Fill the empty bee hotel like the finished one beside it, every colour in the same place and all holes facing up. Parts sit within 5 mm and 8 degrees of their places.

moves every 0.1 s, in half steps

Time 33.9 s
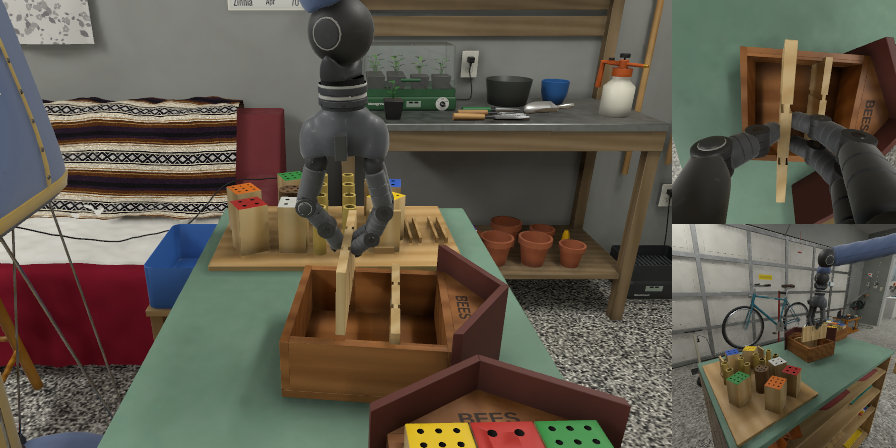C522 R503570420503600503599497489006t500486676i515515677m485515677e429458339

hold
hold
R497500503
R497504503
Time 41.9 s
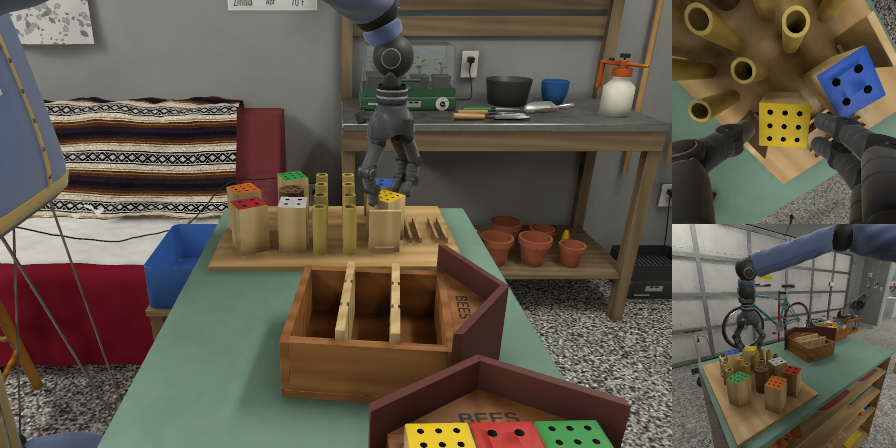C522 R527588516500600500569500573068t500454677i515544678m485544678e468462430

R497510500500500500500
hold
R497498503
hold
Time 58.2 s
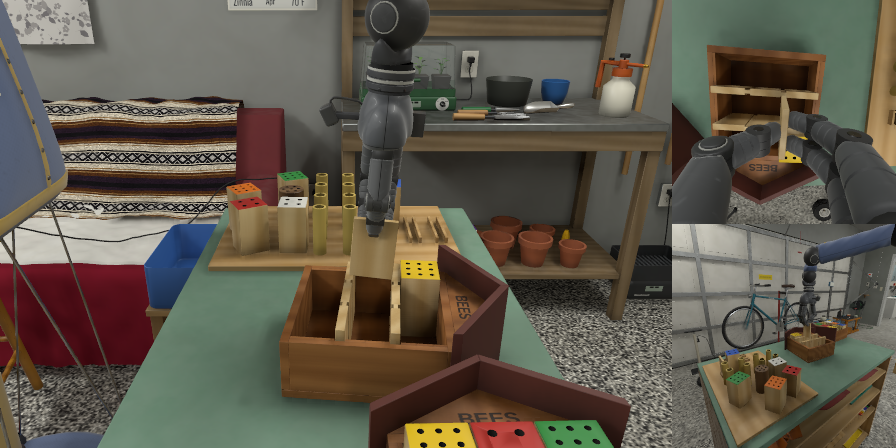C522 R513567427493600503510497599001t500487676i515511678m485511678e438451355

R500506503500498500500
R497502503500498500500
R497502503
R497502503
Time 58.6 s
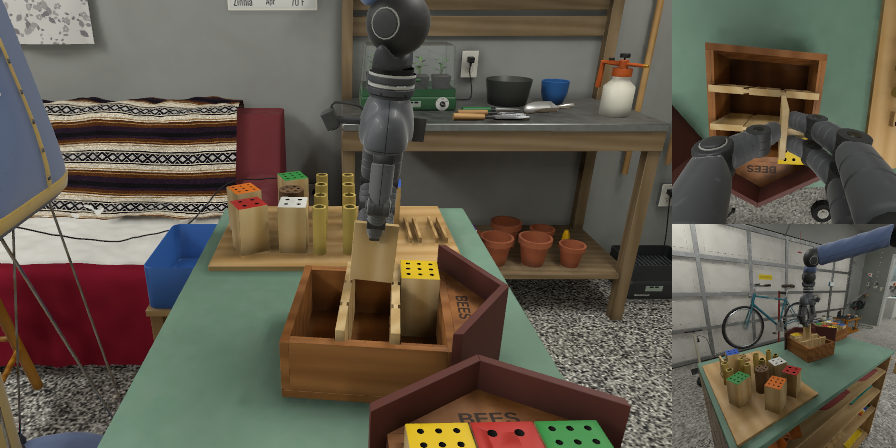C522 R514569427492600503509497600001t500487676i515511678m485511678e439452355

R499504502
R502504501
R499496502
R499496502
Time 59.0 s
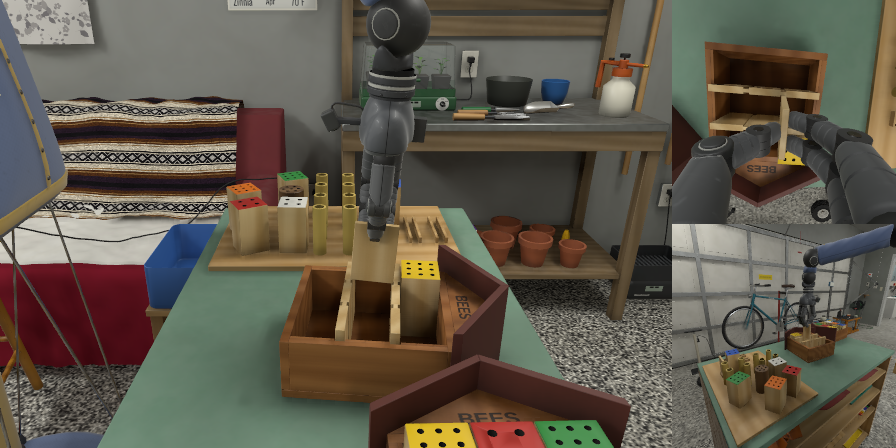C522 R514569427493600503509497600001t500487676i515511678m485511678e439452355

hold
hold
hold
hold
R499494502
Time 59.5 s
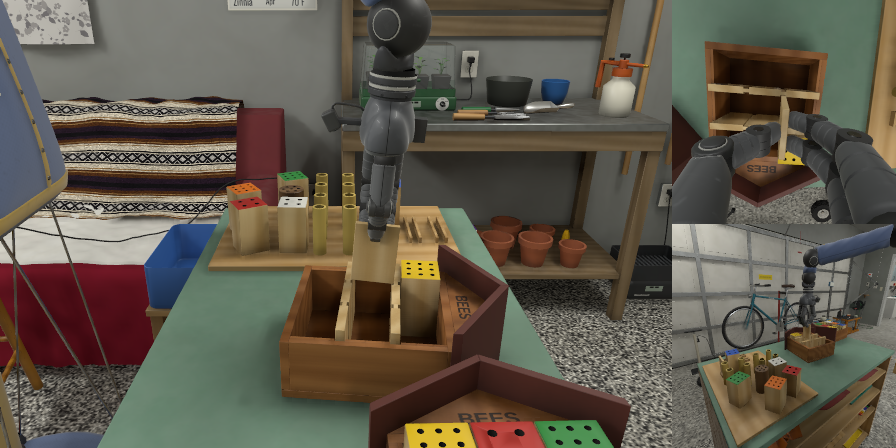C522 R514569427493600503509497600001t500487676i515511678m485511678e439452355

R499492502
R497492503
R495492503
hold
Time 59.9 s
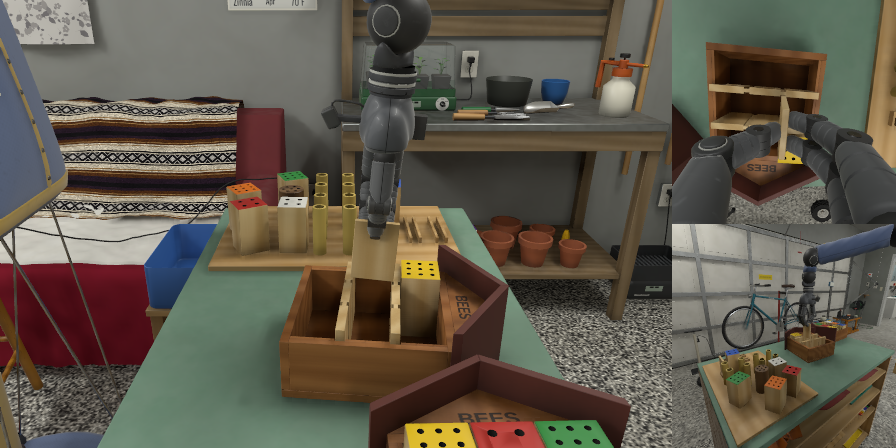C522 R514568427493600503509497600001t500487676i515511678m485511678e439452355

hold
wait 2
R497498503500498500500
R496498502
R496498502
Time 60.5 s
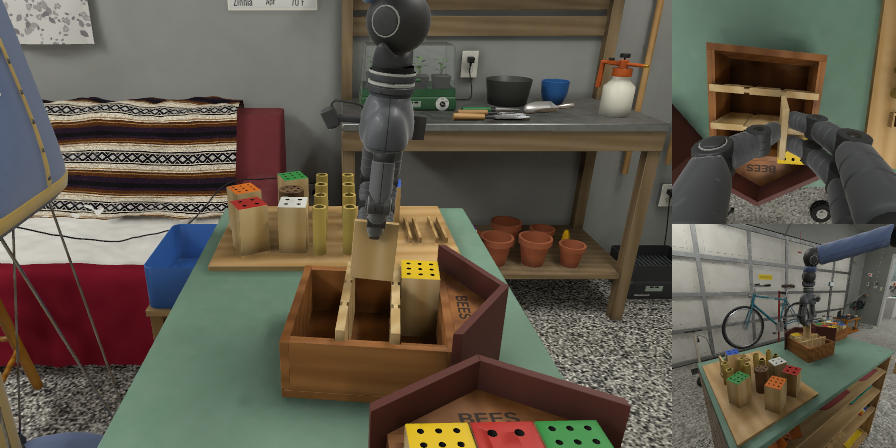C522 R514568427492600503508497600001t500487676i515511678m485511678e439452355

R497500500
R499502502
R500504503
R500504503
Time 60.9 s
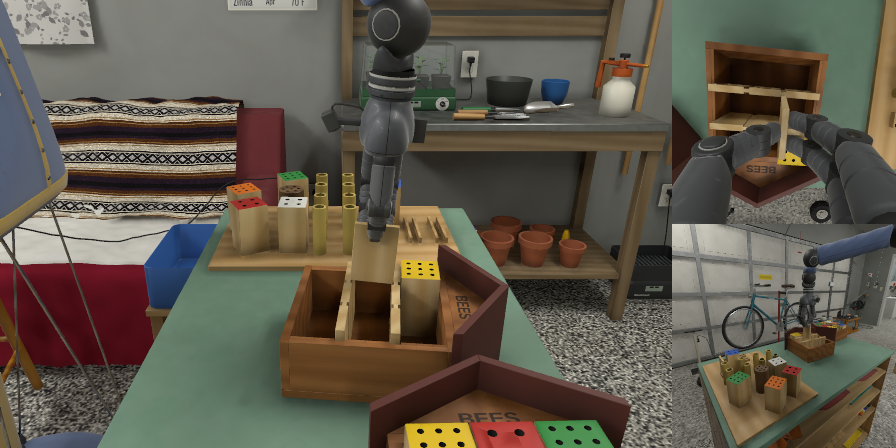C522 R514569427492600503508497600001t500487676i515511678m485511678e439452355

R500504503
R499506502
R497504503
hold
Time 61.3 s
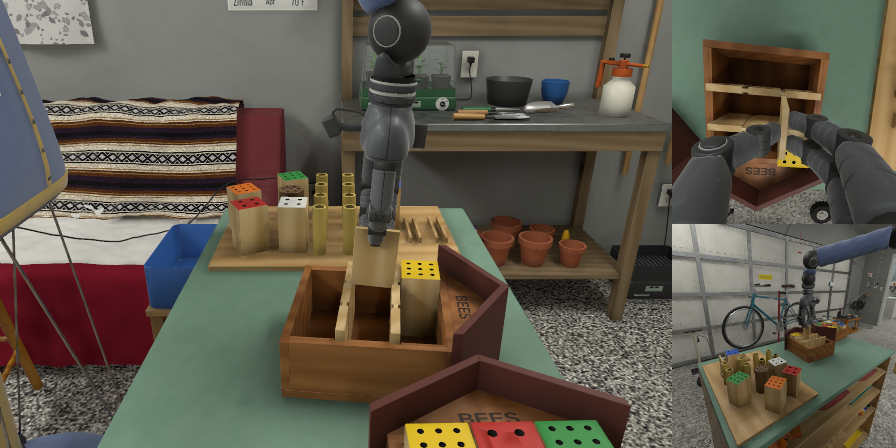C522 R514571427492600503508497600001t500487676i515511678m485511678e440453355

R497498503
hold
hold
R496504502500500497500
R493514502500500494500
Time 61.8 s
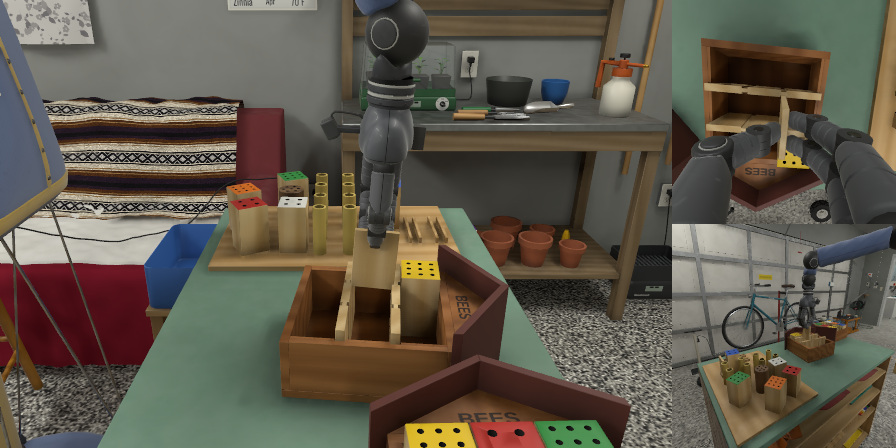C522 R514572427494600503508497600001t500487676i515511678m485511678e440454355

R490530502499500492500
R489540504499500489500
R492548504e503526487
R495552503e511528496
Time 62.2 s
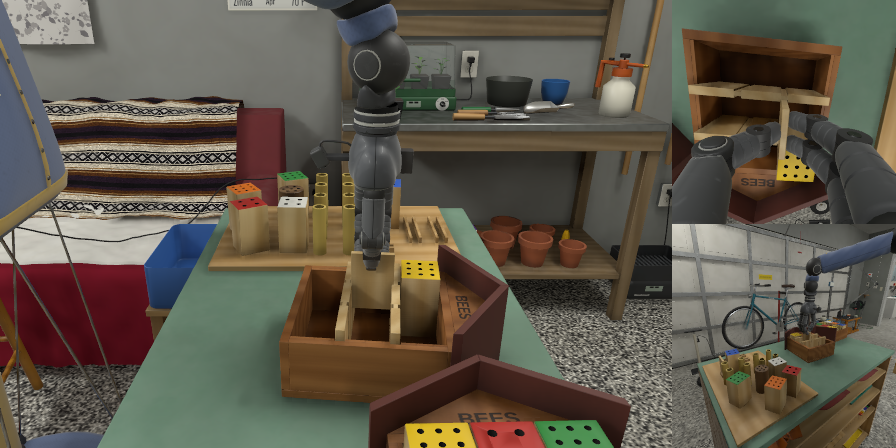C522 R512580427499600503508497600001t500487676i515511678m485511678e440458352

R497552503e514532499
R499546502e511530496
R497534503501498498500
R497518503
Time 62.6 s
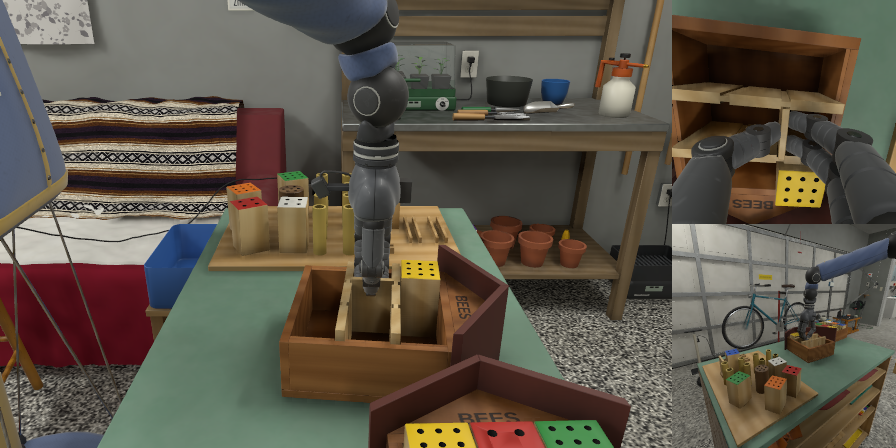C522 R512591427499600503507497600001t500487676i515511678m485510678e442463352

R497508503i500476488m500476488
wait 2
Rt500523488i500482491m500481491
Rt500508497i500494498m500493498
Rt500499500i500501500m500501500
Rt500498500i500502500m500502500
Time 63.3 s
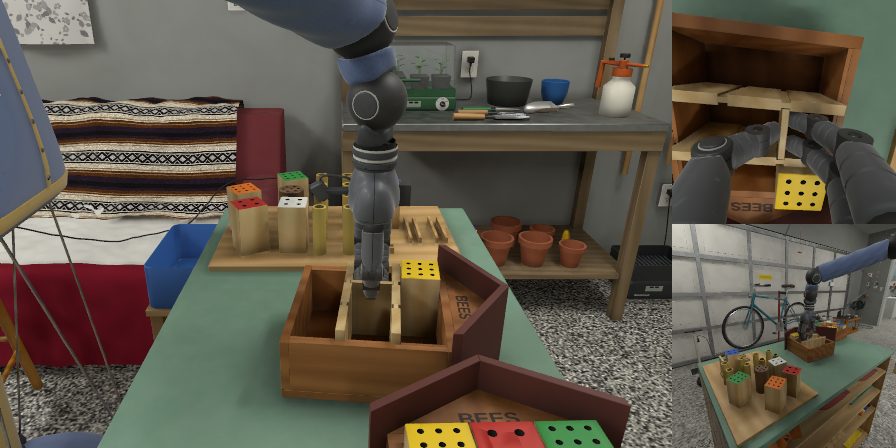C522 R512592427500600503507497600004t500486676i515512678m485511678e442464351

Rt500497500i500503500m500503500
Rt500497500i500504500m500504500
Rt500488500i500512500m500513500
Rt500480500i500519500m500520500
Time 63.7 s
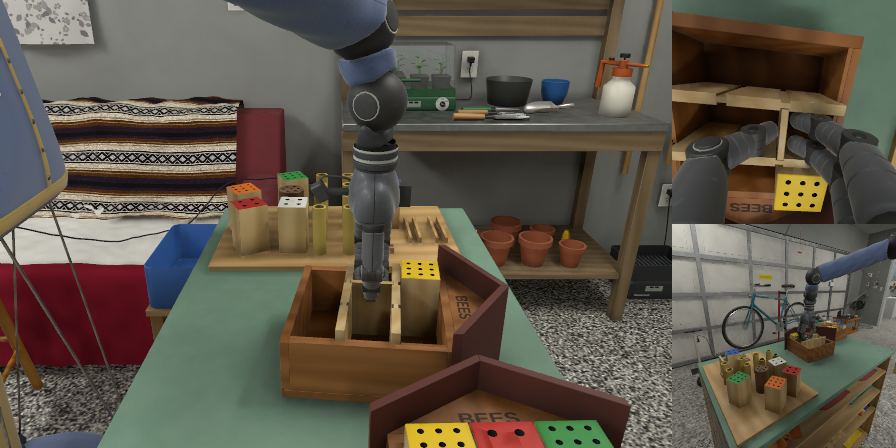C522 R512592427499600503507497600011t500482676i515516678m485515678e442464352

Rt500475500i500525500m500526500
Rt500480500i500522500m500522500
hold
hold
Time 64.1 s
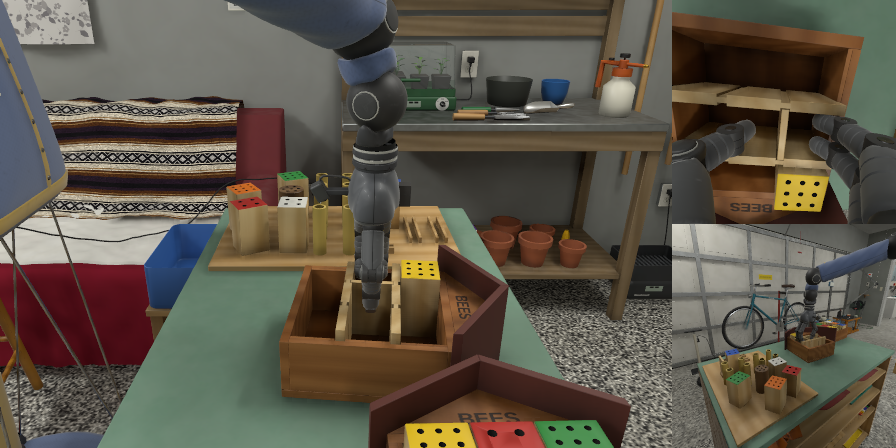C522 R512592427500600503507497600064t500455677i515542678m485542678e442464352

hold
hold
R496494502
R496486502
R497476503
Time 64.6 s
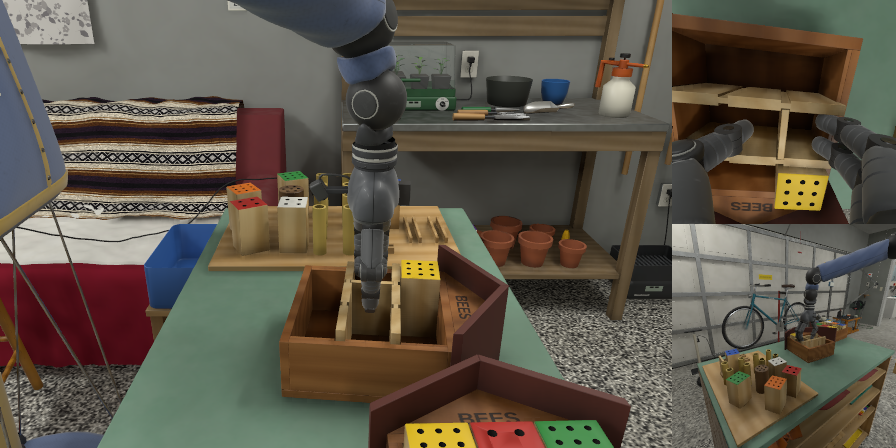C522 R512591427500600503507497600071t500453677i515546678m485546678e442464351

R498456506
R495438512e492470509
R489430535498498499500
R479436563497496500500
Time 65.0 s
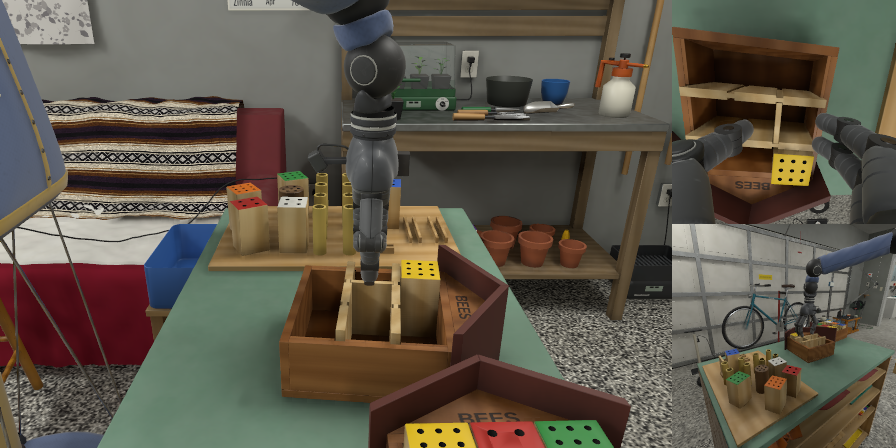C522 R511580431500600503507497600071t500453677i515546678m485546678e440457353

R473456585499492502500
R470480598499490502500e529486553
R468494601499488502500e532488558
R468498601500488500500e532492561
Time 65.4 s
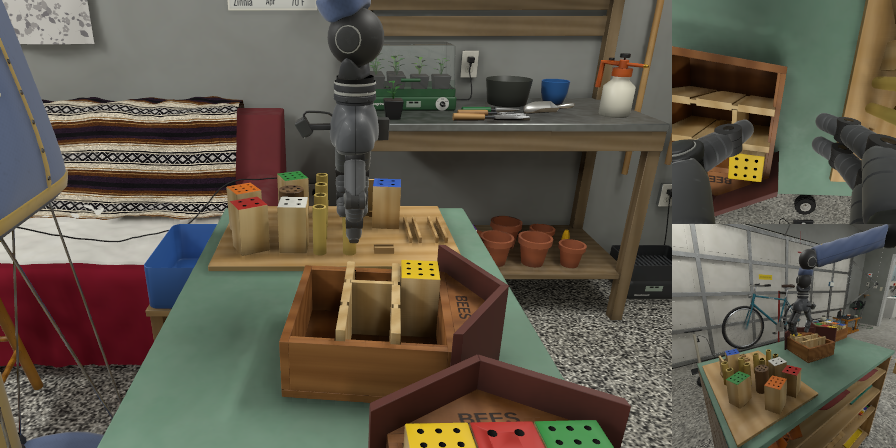C522 R506574450499600502500498600071t500453677i515546678m485546678e445452364

R465498601500488500500e532498561
R466496602500488500500e533500564
R466498602500488500500e532498568
R468498601500488500500e530498570
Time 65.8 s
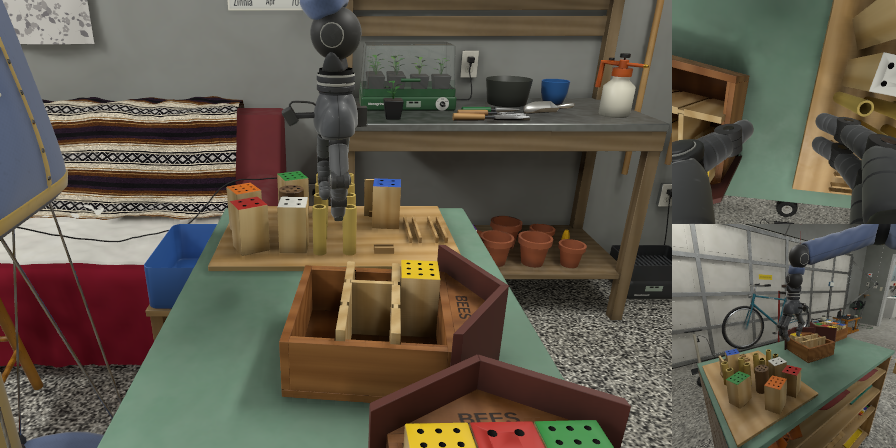C522 R499574472499600501491499600071t500453677i515546678m485546678e452450379

R468498601500488500500e529500571
R468496601500488500500e526500574
R468498601500488500500e524500577
R468498601500488500500e523502579
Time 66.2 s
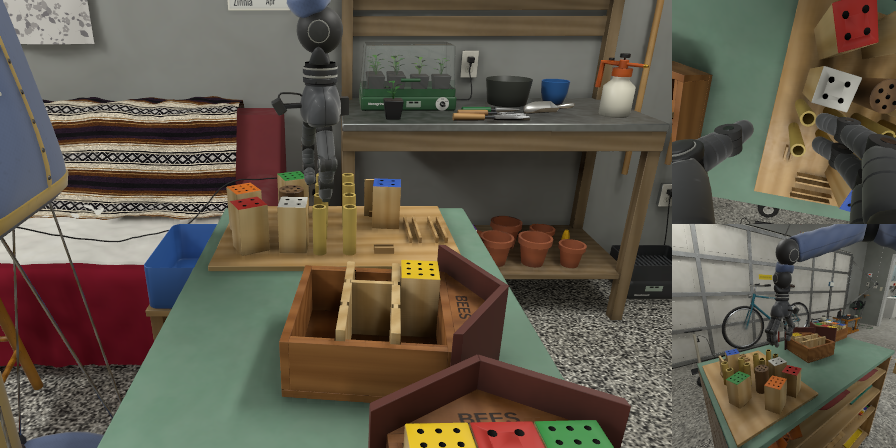C522 R493574491499600500483499599071t500453677i515546678m485546678e458449397

R466498602500488500500e521504580
R466498602500488500500e517504582
R468498601500488500500e515504585
R468496601500488500500e512504586
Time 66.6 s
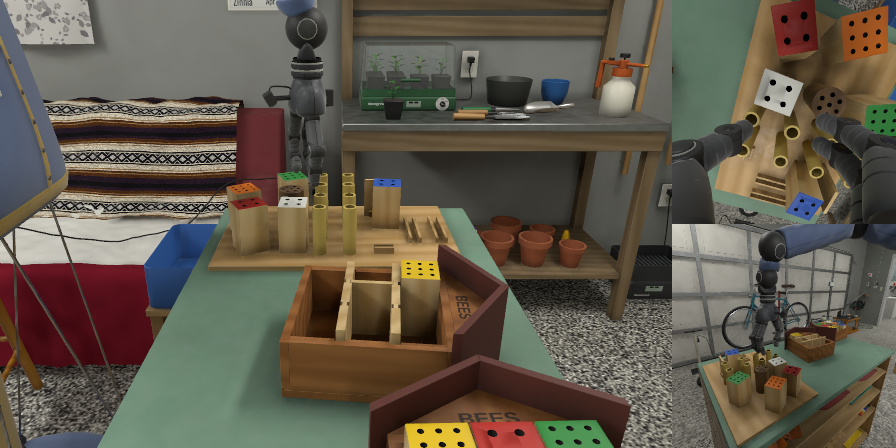C522 R486574516499600500473500596071t500453677i515546678m485546678e462449416

R468496601500488500500e508504587
R466498602500488500500e505506588
R468502601501490498500e504508589
R469508596501492498500e502512585
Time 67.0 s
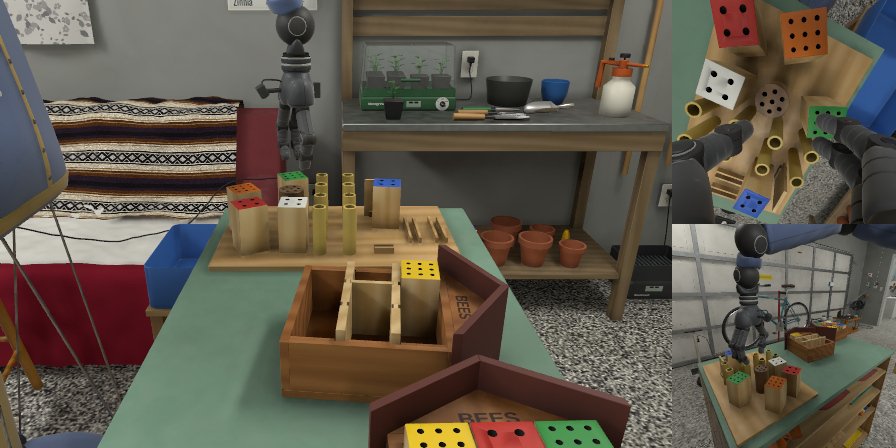C522 R479574537499600499465500594071t500453677i515546678m485546678e463449437

R473516582e504520574
R480524561500498500500e505526556
R489524535e506524534
R493522515e507520514
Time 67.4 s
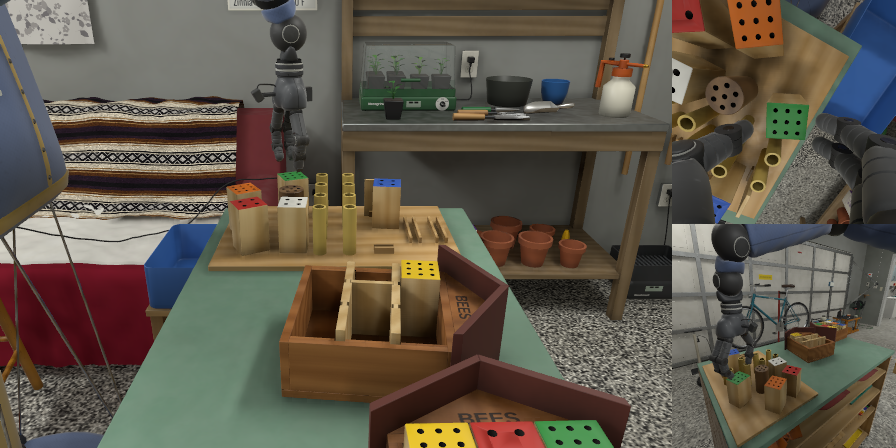C522 R475579550499600499463501593071t500453677i515546678m485546678e463453450

R496510505e506512500
Re503506497
hold
hold
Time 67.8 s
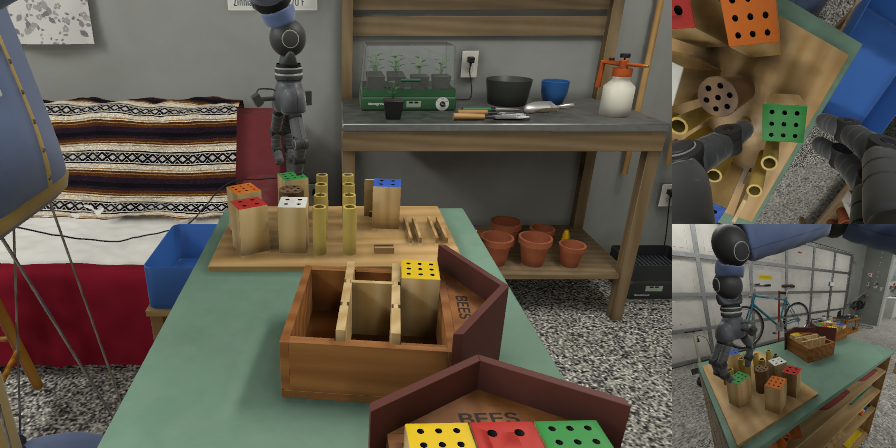C522 R475581551499600500463500593071t500453677i515546678m485546678e463454450

R499498502
hold
hold
R500500500
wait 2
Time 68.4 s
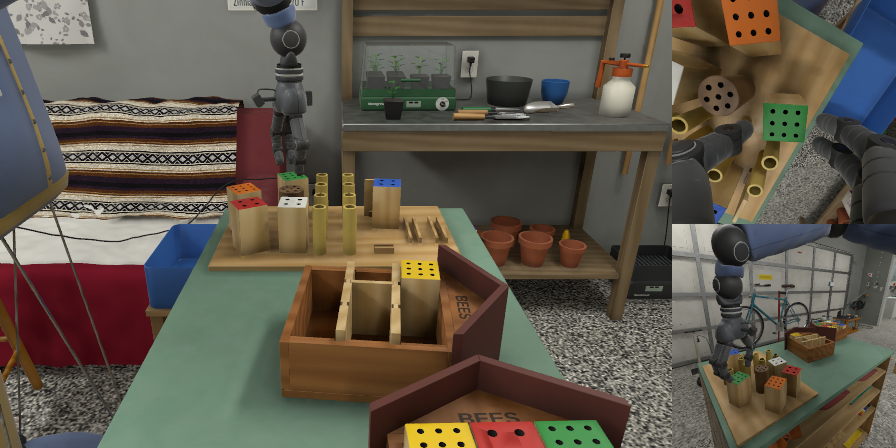C522 R475581551499600499463500593071t500453677i515546678m485546678e463454450

hold
R496506502
R496514502
R499526502
R499532502
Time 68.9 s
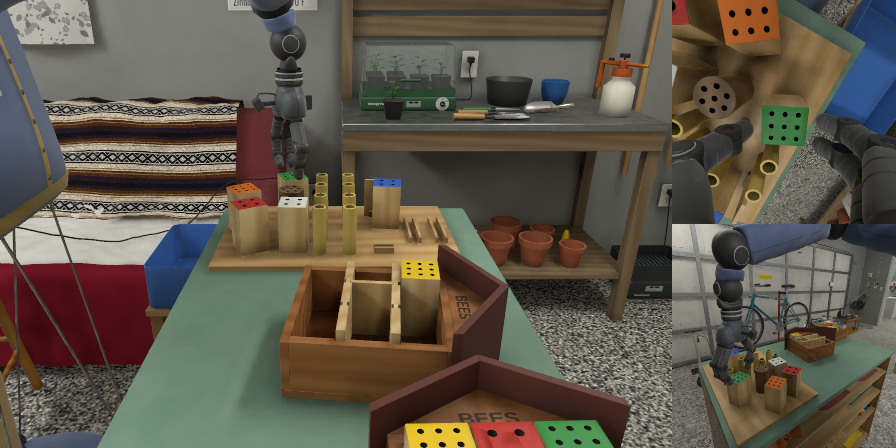C522 R475584551499600499463500593071t500453677i515546678m485546678e464456451

R499528502
R497518500
R497508500
hold
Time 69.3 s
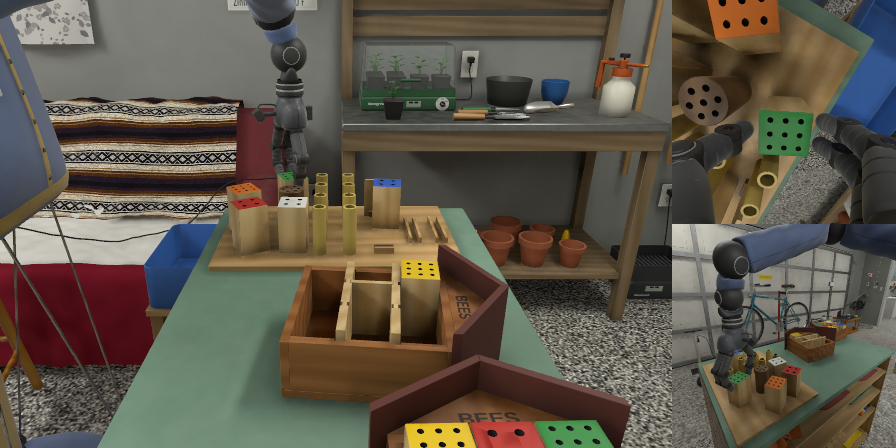C522 R475589551499600499463500593071t500453677i515546678m485546678e465460451

hold
Rt500504500i500496500m500496500
Rt500505500i500490500m500495500
Rt500505500i500495500m500495500
Rt500505500i500495500m500495500
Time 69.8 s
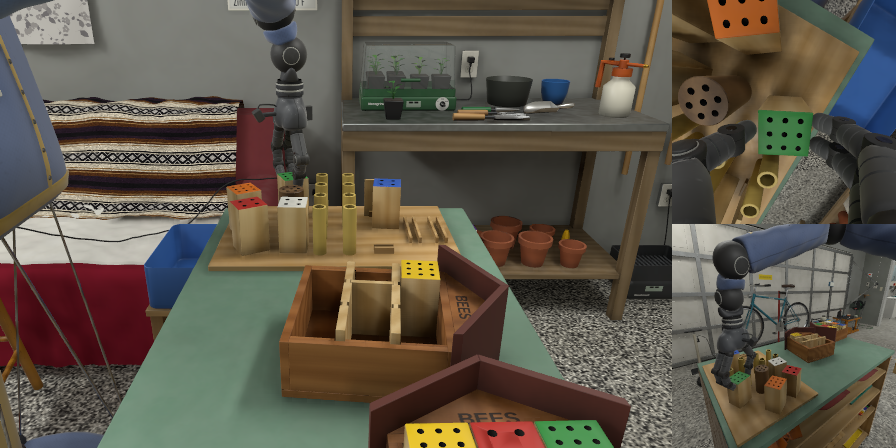C522 R475589551499600499463500593061t500457677i515540678m485542678e465460451

Rt500505500i500501500m500495500
Rt500503500i500498500m500498500
Rt500514497i500488498m500489498
Rt500526492i500479495m500479495
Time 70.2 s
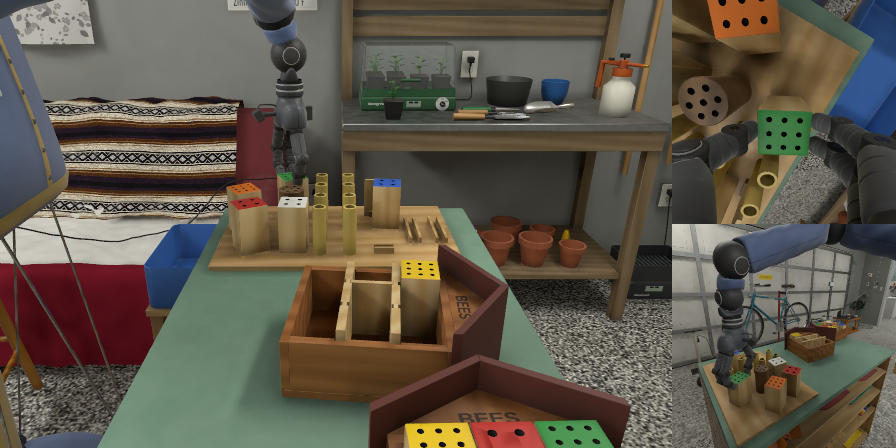C522 R475589551499600499463500593056t500460677i515539678m485539678e465460451

R497496503t500531489i500476493m500475493
R497488503t500528491i500478494m500478494
R499476502t500527492i500478495
R497454500t500525493i500479495m500479495e490472497
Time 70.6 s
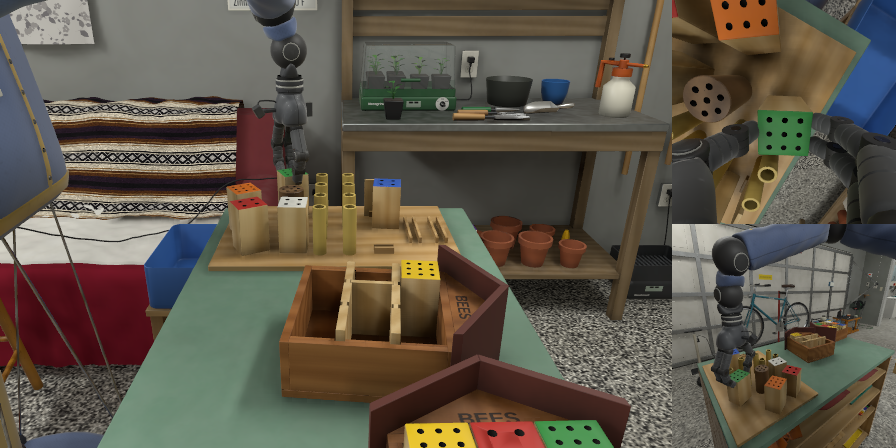C522 R475586551499600500463500593054t500462676i515538678m485538678e465459451

R497432500t500524493i500480495e484458494
R497412500t500523494i500481496m500480496e479448490
R498402499t500522494m500481496e478446486
R505408481e479450472
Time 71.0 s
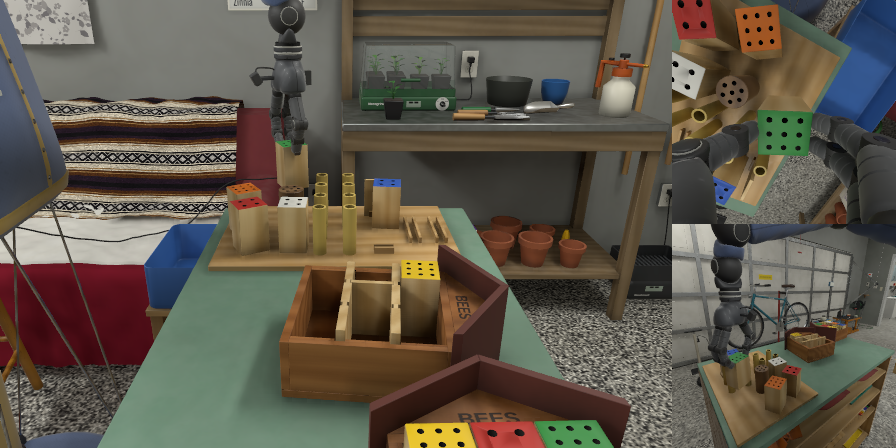C522 R475570551500600500463500593054t500461676i515538678m485539678e461447448

R513426459i500482496e486460454
R524456431500504500500e494476432
R530480411500506500500e500490419
R534494400499508502500e501500412
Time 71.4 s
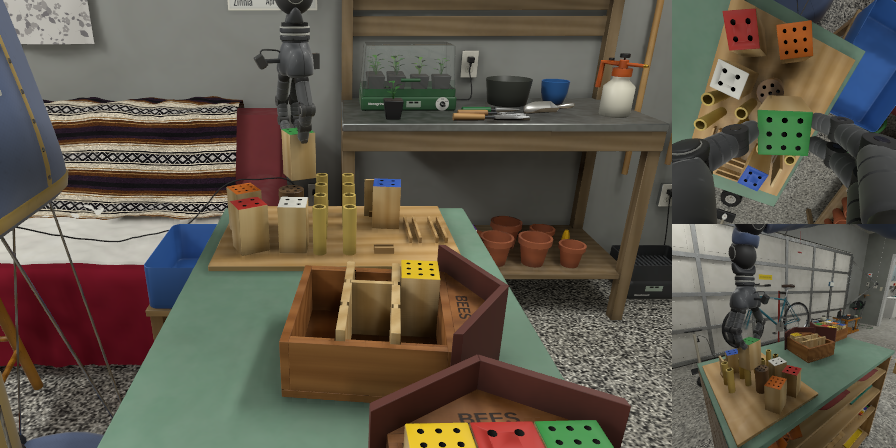C522 R481560534500600500466500594054t500461676i515538678m485539678e458441434

R534496400499510502500e499502413
R533498402500510500500t500521495m500482496e498504415
R531496404498510499500e494504417
R533496405498512499500e492504420
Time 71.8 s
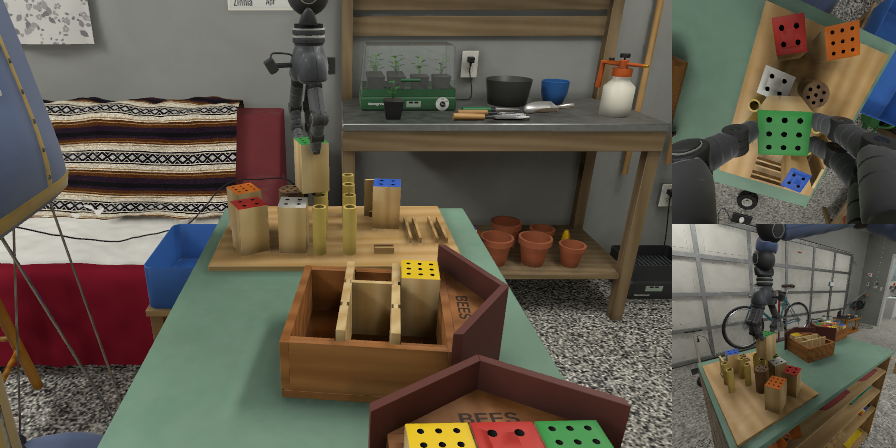C522 R488560515500600500472500596055t500461676i515538678m485538678e457441414

R533498405497512500500e489506423
R533496402499510502500i500483496e486506423
R531496404500510500500e486508423
R533496402498512499500e484508426
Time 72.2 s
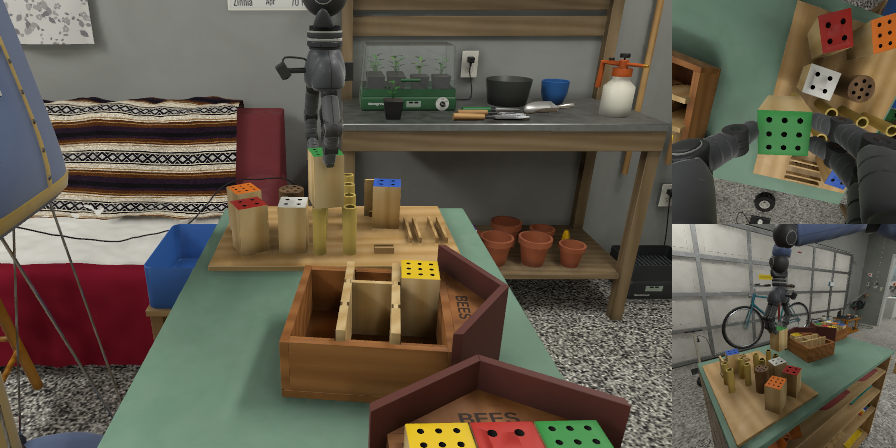C522 R495560494499600500480499598055t500461676i515538678m485538678e454442396

R533498405498512499500t500521495e483508431
R533498405498512499500e480510434
R533496405498510499500e479508435
R534496403500510500500e479510438
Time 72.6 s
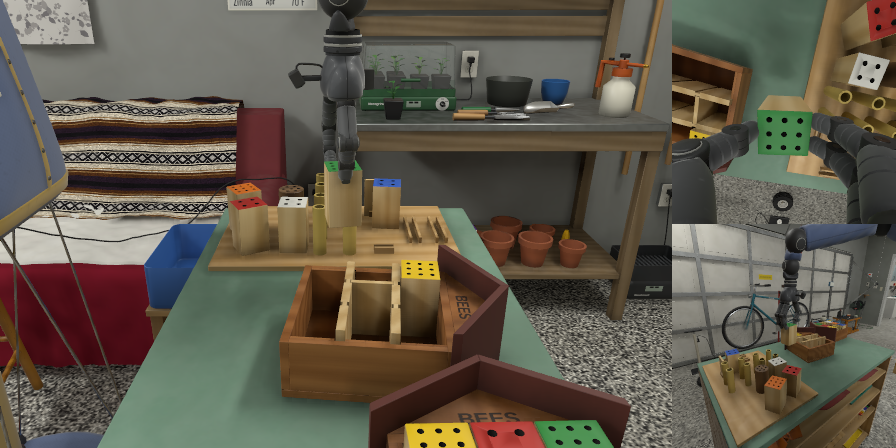C522 R504560469499600500489500599055t500461676i515538678m485538678e449443381

R534494403500512500500e478510440
R533496402498512499500e478512445
R531496404498510499500e478512448
R533496405498510499500e479512451
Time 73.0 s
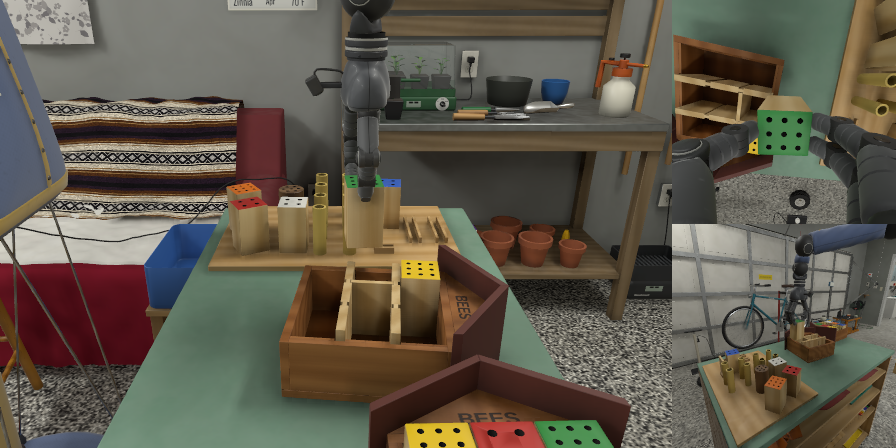C522 R510560450499600501497499600055t500461676i515538678m485538678e443445368

R533498405498512499500e480514455
R533498405498512499500e481514458
R533496405498510499500e481514461
R533494402498510499500e483514465
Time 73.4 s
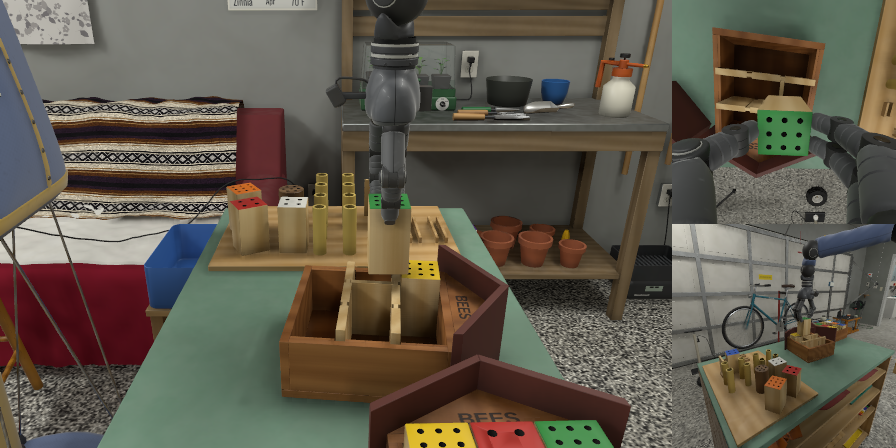C522 R519560426500600500506500600055t500461676i515538678m485538678e438447358

R531496404498510499500e484512469
R529496412498508499500
R527498421
R523502436498502499500
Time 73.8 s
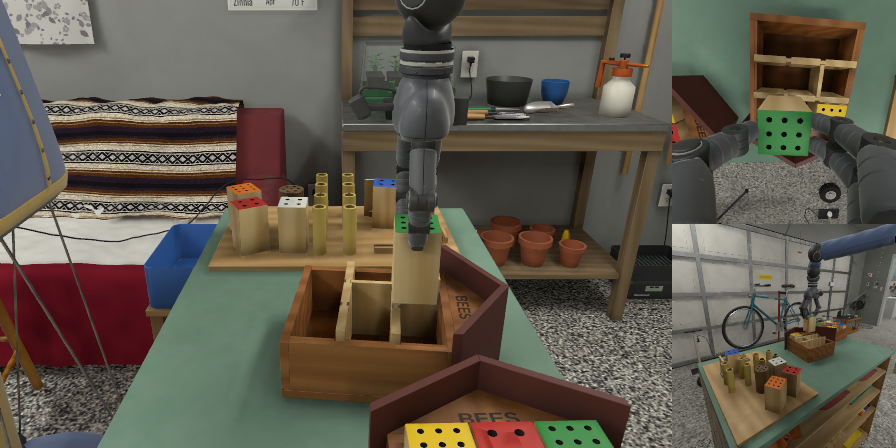C522 R525560407500600501510500599055t500461676i515538678m485538678e434449351

R517506452
R506512474
R501514493e507508504
R499508502
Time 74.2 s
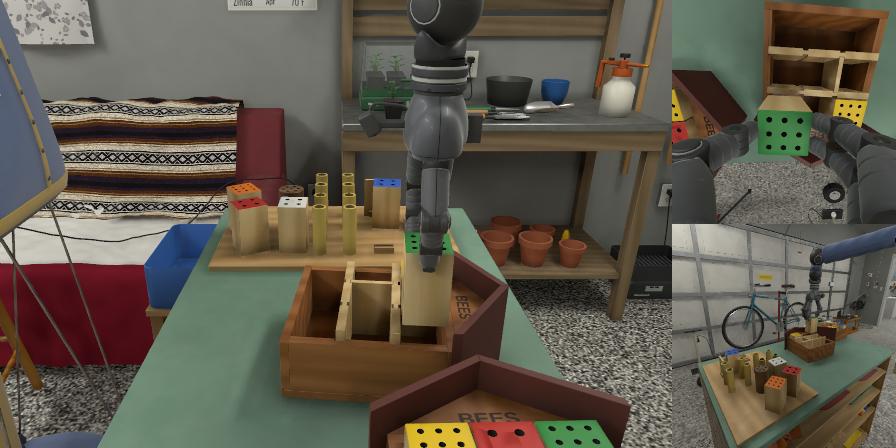C522 R527564401500600500511500599055t500461676i515538678m485538678e434451349

hold
hold
hold
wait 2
R496494505
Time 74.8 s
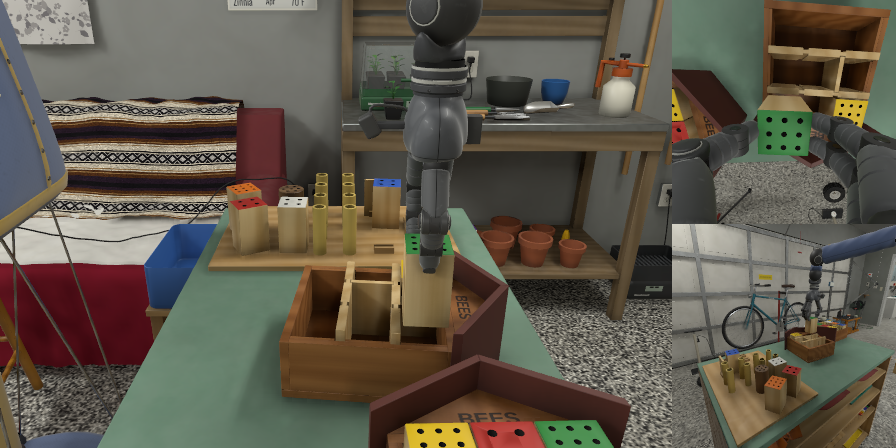C522 R527564401500600500511500599055t500461676i515538678m485538678e434451349

hold
hold
hold
R499502502500504500500
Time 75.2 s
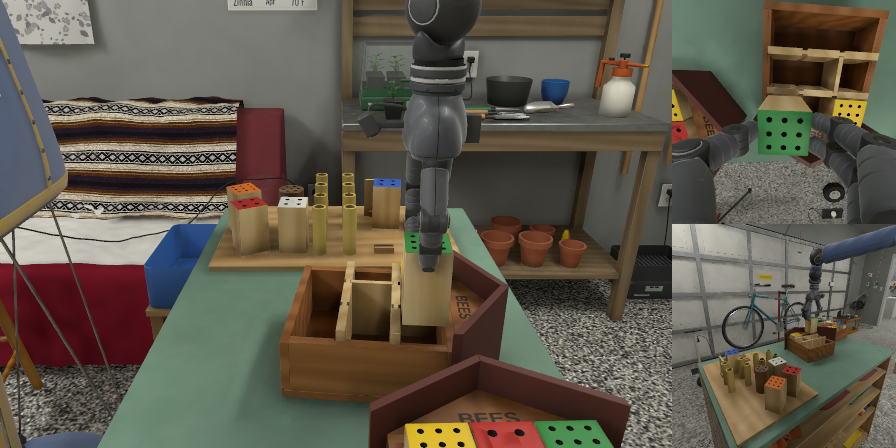C522 R527564402500600500511500599055t500461676i515538678m485538678e434451349

R500508500500506500500
R499510502
R497510503
R496512505
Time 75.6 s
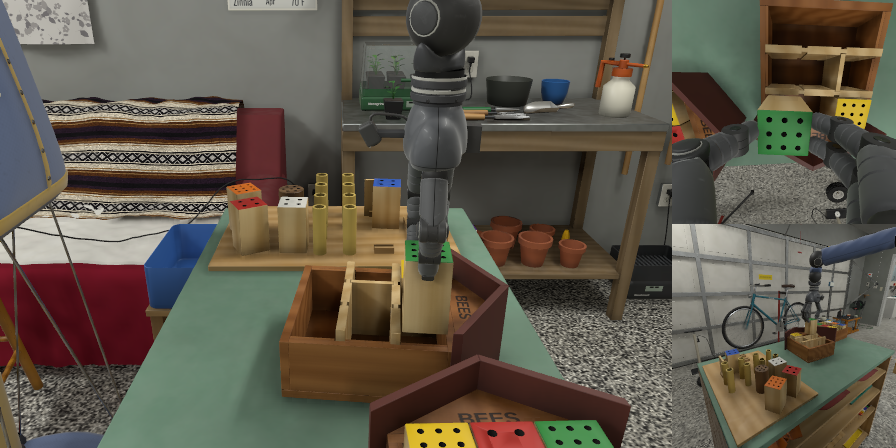C522 R527566401500600500514500599055t500461676i515538678m485538678e434453349

R493514505
R493514505
R496516505
R499522502
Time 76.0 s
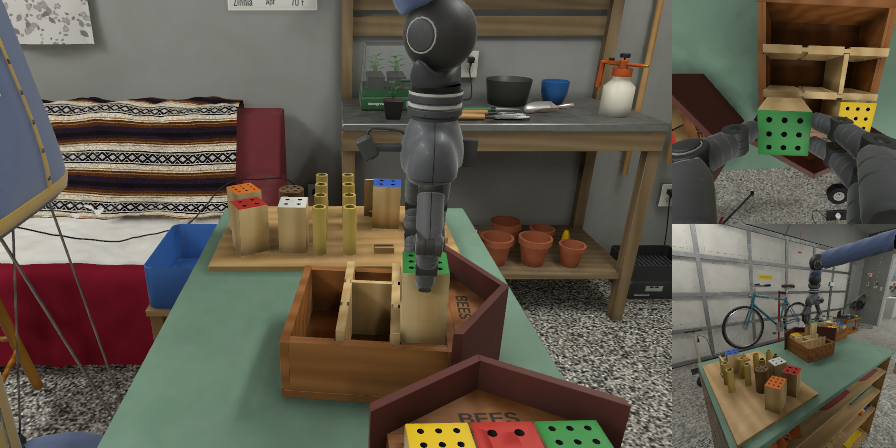C522 R527571402500600500514500599055t500461676i515538678m485538678e435455348

R500532500
R500540500500500503500
R500546500e518524507
R500546500
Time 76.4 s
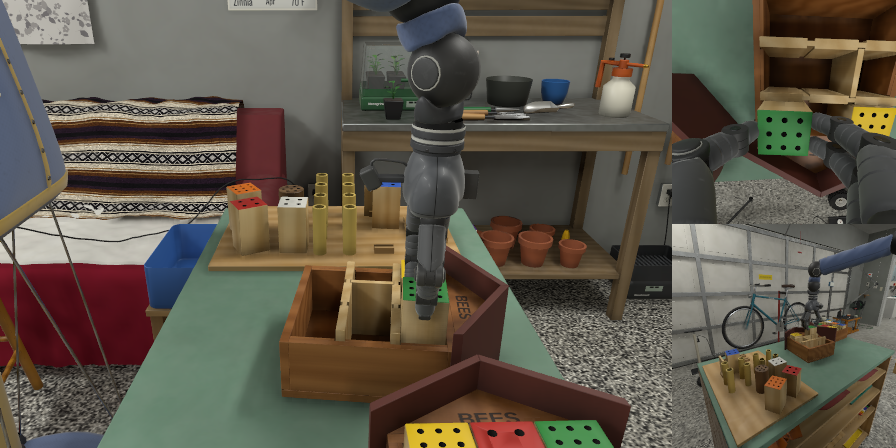C522 R527580402498600500514500599055t500461676i515538678m485538678e438459349

R499542502
R497530503
R496520502
R499508502
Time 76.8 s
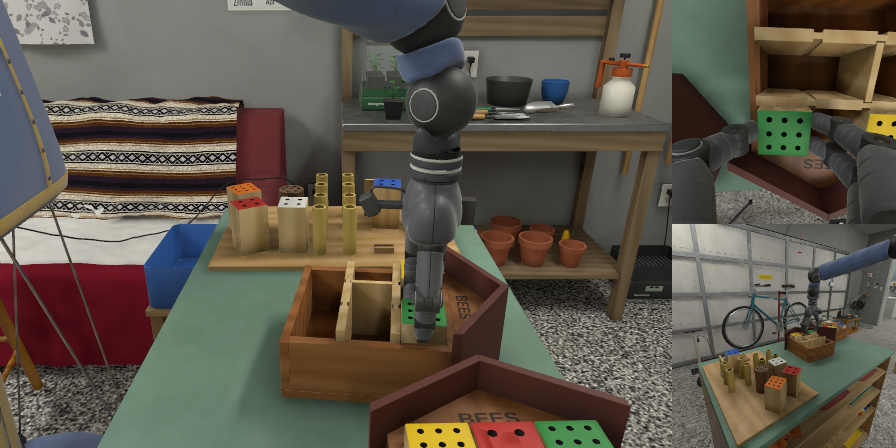C522 R527588401498600500514500599055t500461676i515538678m485538678e439464348

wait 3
Rt500510498i500491499m500491499
Rt500501500i500499500m500499500
Rt500499500i500501500m500501500
Rt500498500i500503500m500503500
Rt500497500i500504500m500504500
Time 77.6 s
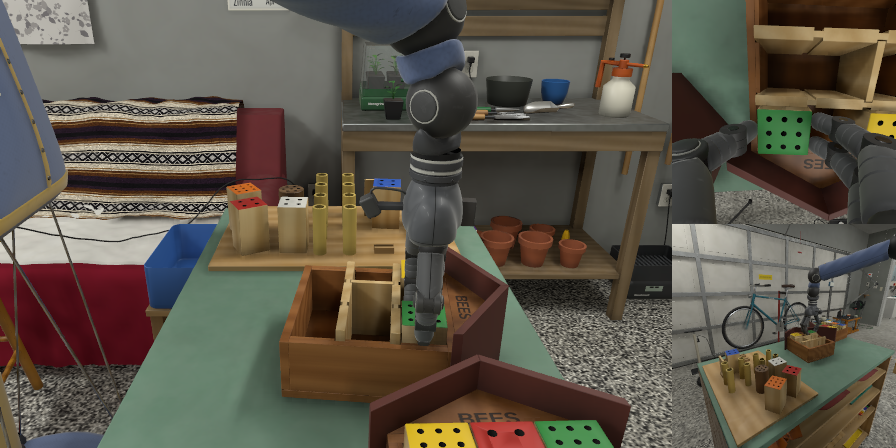C522 R527588401499600500514500599059t500458677i515540678m485541678e440464348

Rt500494500i500506500m500506500
hold
hold
Rm500501500
hold
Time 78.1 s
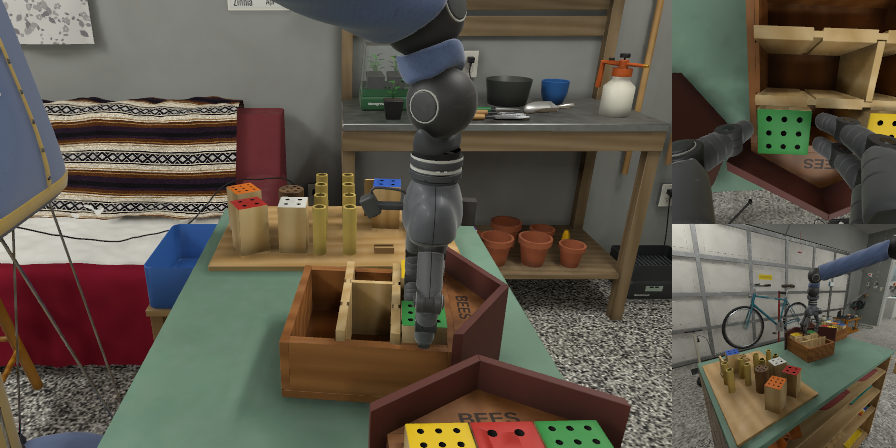C522 R528588401499600500514500599070t500453677i515545678m485546678e440464348

R496492502
R496482502
R498464506
R498444512
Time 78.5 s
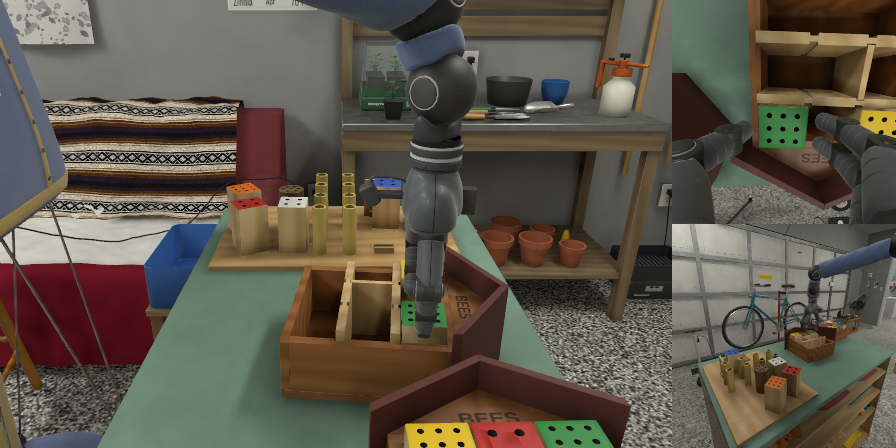C522 R527583402499600500514500599070t500453677i515546678m485546678e439462348

R497440534500494500500e505468525
R498448568500488500500
R498462592500480500500
R499482601499470502500
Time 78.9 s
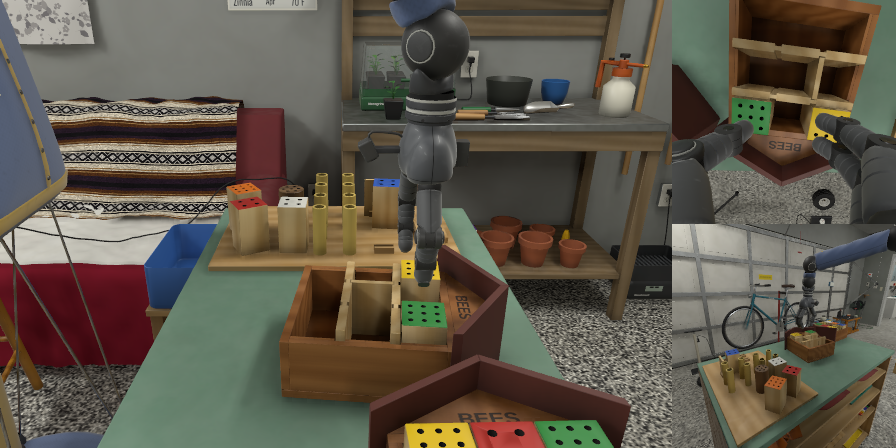C522 R528574417499600500502500600071t500453677i515546678m485546678e441455355

R499494601500466500500e537488565
R497498600500464500500
R496496598500464500500
R499496598501464498500
